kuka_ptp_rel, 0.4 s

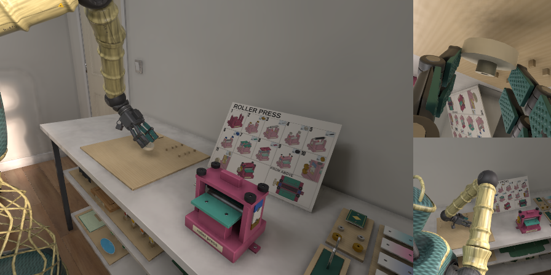R joints 119 -3 48 111 -103 -78 -30, 675 66 82, 56 -43 -70, 61 79 1, 54. Torso joints 617. Base. Camera 634 -856 442, 30 89 -35, 95 -29 7

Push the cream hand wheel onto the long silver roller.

PTP_REL {A1 4.82, A2 11.40, A3 -4.29, A4 -1.34, A5 28.36, A6 26.55, A7 -25.13}
GRIP(41.4)
